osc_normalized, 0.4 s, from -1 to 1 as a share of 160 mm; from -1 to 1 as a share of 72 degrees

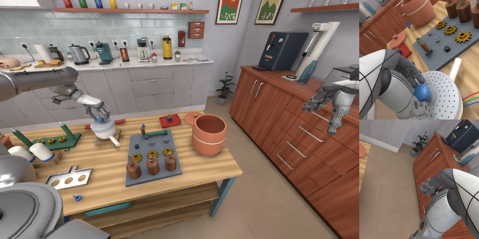R 567 -290 373, 0 0 -100, 100 0 0, 104, tips 9 -10 133, 25 112 135, 7 113 135, -11 113 131. L 536 642 167, -1 0 -100, -46 89 1, 36, tips 14 -25 134, 26 -77 135, 6 -77 135, -11 -44 71. Base. Head 18 38. Camera 137 28 610, 75 24 -62, 31 -95 0

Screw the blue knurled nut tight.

[0.000, 0.000, 0.000, 0.000, 0.000, 0.000, -1.00, 0.000, 0.000, 0.000, 0.000, 0.000, 0.000, 0.000, 0.000, 0.000, 0.000, 0.000, 0.000, -0.002, 0.003, 0.000, 0.005, 0.004, 0.549, 0.30, 0.000, 0.000, 0.000, 0.000, 0.000, 0.000, 0.000, 0.000, 0.000, 0.000, 0.000, 0.000, 0.000, 0.000, 0.000, 0.000, 0.000]
